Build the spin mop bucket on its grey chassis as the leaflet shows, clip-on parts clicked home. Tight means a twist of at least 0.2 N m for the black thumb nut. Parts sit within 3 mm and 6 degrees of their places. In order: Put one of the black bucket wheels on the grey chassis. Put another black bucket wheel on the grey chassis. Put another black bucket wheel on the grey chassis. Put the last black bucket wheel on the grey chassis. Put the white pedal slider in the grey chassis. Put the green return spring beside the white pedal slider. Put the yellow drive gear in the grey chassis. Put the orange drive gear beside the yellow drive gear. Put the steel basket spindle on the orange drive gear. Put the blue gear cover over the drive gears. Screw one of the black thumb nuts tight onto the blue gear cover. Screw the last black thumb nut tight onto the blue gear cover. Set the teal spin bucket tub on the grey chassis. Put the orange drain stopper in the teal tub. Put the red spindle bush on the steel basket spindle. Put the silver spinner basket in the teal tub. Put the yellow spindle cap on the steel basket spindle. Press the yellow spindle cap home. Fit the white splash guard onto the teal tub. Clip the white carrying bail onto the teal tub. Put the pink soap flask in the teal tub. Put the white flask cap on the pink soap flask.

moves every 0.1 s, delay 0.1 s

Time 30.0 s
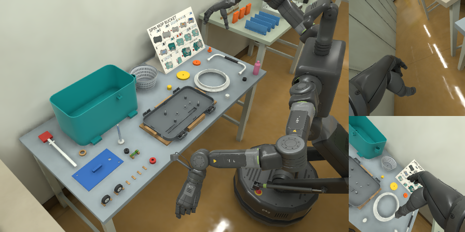C545 R555678594499600500411499546096t515488623i521606624m504606625r487607622l472604602e635658629 L510761389499600500546500589041t515492625i515415626m506456574r490460566l479461559e599691400

B540541455
B543544450
B544544449
R502499503500500500500 B540540453
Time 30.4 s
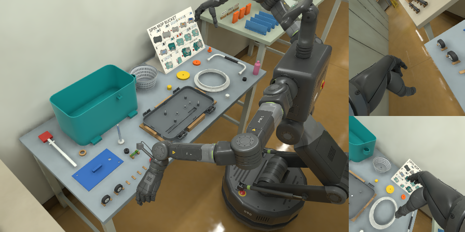C545 R542678601500600500418500557096t515488623i521606624m504606625r487607622l472604602e628658626 L471763404500600500557500582041t515492625i515415626m506456574r490460566l479461559e564691403

R505498503 B534534460
B524525471
B513514484
hold
